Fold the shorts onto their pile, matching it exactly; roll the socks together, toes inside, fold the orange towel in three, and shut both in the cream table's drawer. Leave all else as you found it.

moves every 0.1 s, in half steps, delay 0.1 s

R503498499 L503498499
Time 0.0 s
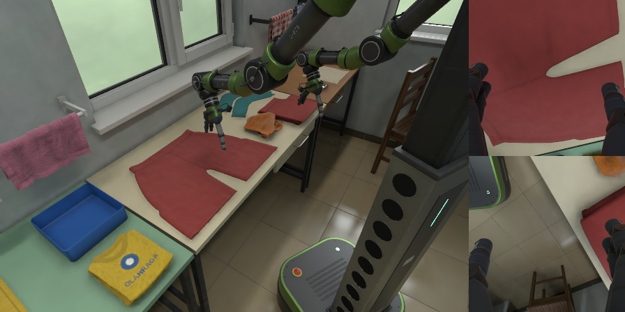C538 R584670556500600500452500587126t500425646i512574647m488574647e623584505 L472668494500600500549500413126t500575645i512426647m488426647e519582449

L505498496503500502500
L510500494507500504500
L519502490514500508500
R502498497 L527504485521500512500
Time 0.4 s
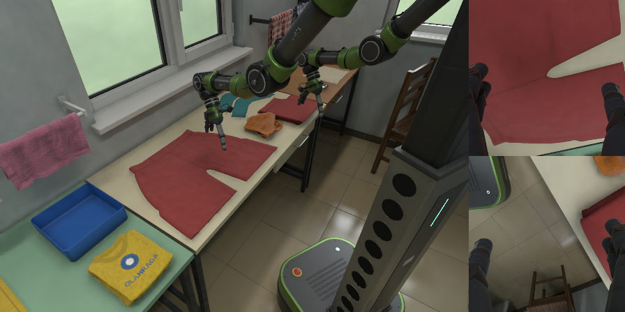C538 R584670556500600500452500587126t500425646i512574647m488574647e623583505 L473669493498600504548505413126t500575645i512426647m488426647e522585446

L537506480524500514500
L544508472526502515500
L552508465523506513500
L560508460517512510500
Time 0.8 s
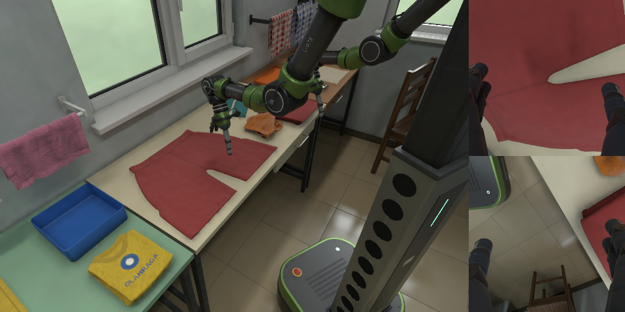C538 R584670556500600500452500587126t500425646i512574647m488574647e623584505 L479670490490598517547520414126t500575645i512426647m488426647e532593435

L567506455512514507500
L574508448508516507500
L580508442508516507500
L584508438508516507500
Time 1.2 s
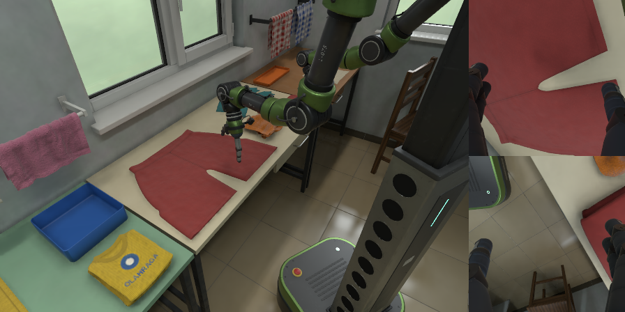C538 R584670556500600500452500587126t500425646i512574647m488574647e622583506 L491671482487596526538529412126t500575645i512426647m488426647e546598421

L589508433509516508500
L590508432509518508500
L590510432508518507500
L589510433508516507500
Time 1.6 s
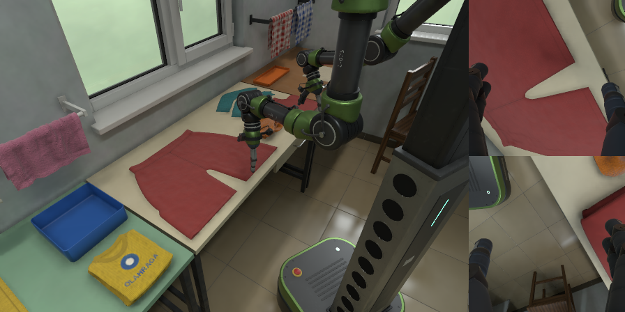C538 R584670556500600500452500587126t500425646i512574647m488574647e622583506 L507673470486594532527535410126t500575645i512426647m488426647e561599403

L588510435508516507500
L585510436506514506500
L581512438502512504500
L579514439501510503500
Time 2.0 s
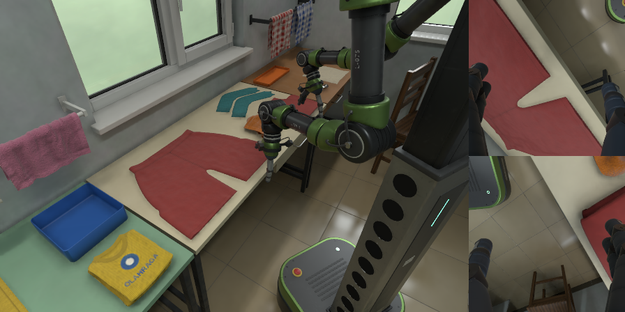C538 R584670556500600500452500587126t500425646i512574647m488574647e622583506 L524675457485592537516539409126t500575645i512426647m488426647e573594382

L578516441499510502500
L580516442497510501500
L580518442497510501500
L580518442498510499500
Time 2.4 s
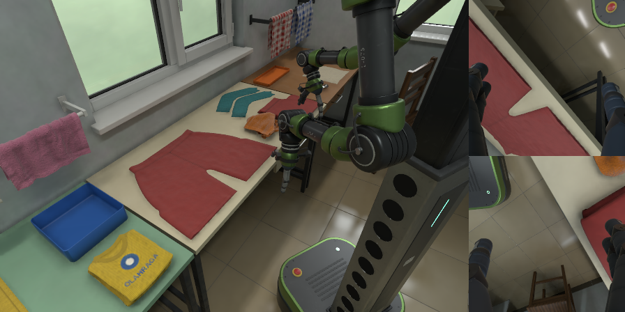C538 R584670556500600500452500587126t500425646i512574647m488574647e622583506 L537678448486592537511539408126t500575645i512426647m488426647e573590370

L578518441498510499500
L574518443498510499500
L568518447497508501500
L562518453497508501500
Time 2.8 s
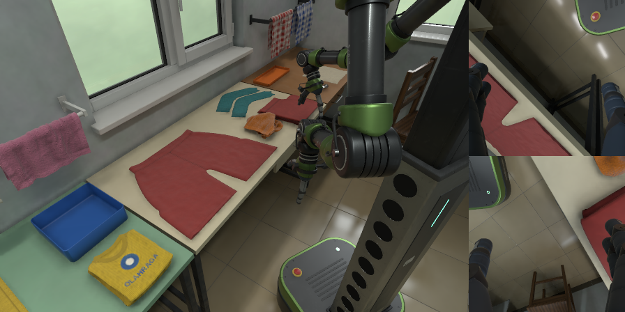C538 R584670556500600500452500587126t500425646i512574647m488574647e622583506 L551681438488592537505537407126t500575645i512426647m488426647e559584358

L555516456497508501500
L546514464
L538510471500504500500
L524506482
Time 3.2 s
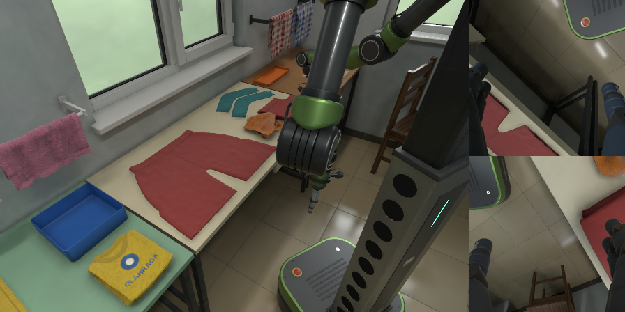C538 R583670556500600500452500587126t500425646i512574647m488574647e622583506 L560684431489593536501536407126t500575645i512426647m488426647e533583361

hold
hold
hold
hold
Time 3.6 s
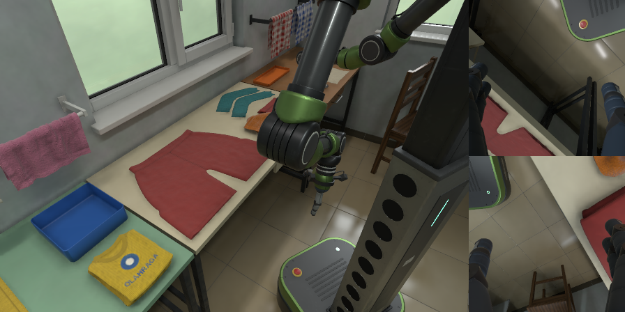C538 R584670556500600500452500587126t500425646i512574647m488574647e622583506 L562685429489593536501537407126t500575645i512426647m488426647e525583365

hold
hold
L503498499
hold
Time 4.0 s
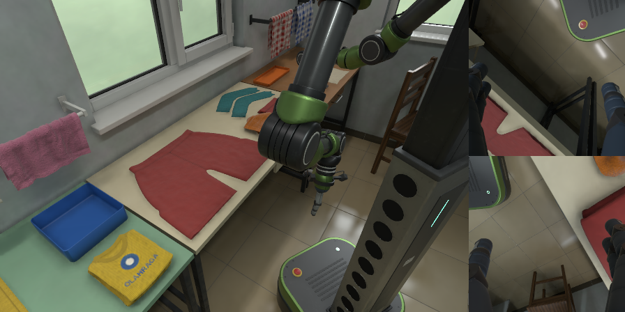C538 R584670556500600500452500587126t500425646i512574647m488574647e622583506 L562685429489593536501537407126t500575645i512426647m488426647e525583365

hold
hold
B501503500
B505510499
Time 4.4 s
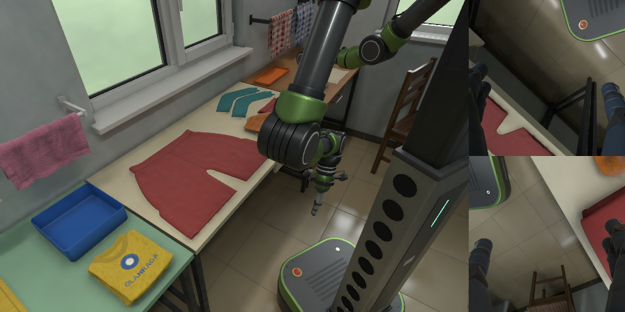C538 R583670556500600500452500587126t500425646i512574647m488574647e622583506 L562685429489593536501537407126t500575645i512426647m488426647e524583365

L501500498 B511520499
B516530499
B520538498
B524545497
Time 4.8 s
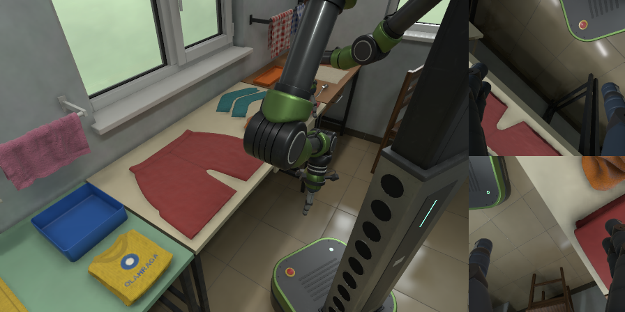C538 R571670556500600500452500588126t500425646i512574647m488574647e608583506 L549685429489593536500537407126t500575645i512426647m488426647e510583365

B527551497
B528555497
B529557497
B530558497
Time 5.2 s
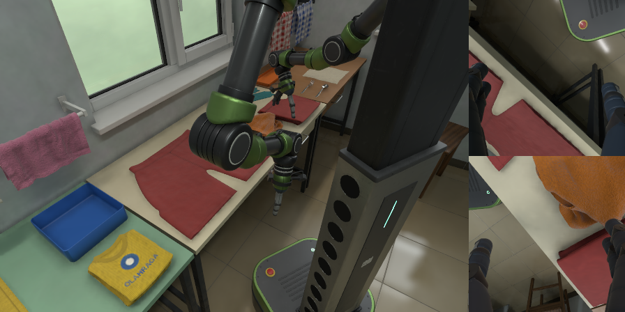C538 R545670556500600500453500588126t500425646i512574647m488574647e583583505 L522685429490593536499537407126t500575645i512426647m488426647e483583366

B530556497
B528553497
B525549497
B522543498
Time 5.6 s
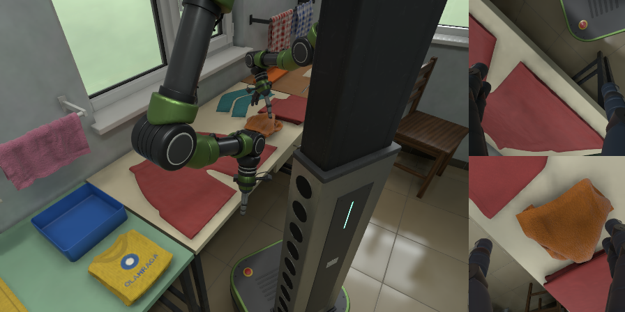C538 R519670556500600500454500589126t500425646i512574647m488574647e557583504 L494685429490593537499537407126t500575645i512426647m488426647e456583367

B518535498
B514526499
B509517499
hold
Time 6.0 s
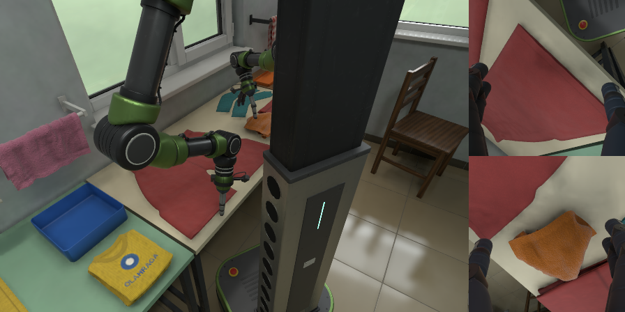C538 R505670556500600500454500589126t500425646i512574647m488574647e543583504 L480685429491593537498537407126t500575645i512426647m488426647e441583368

hold
hold
hold
hold
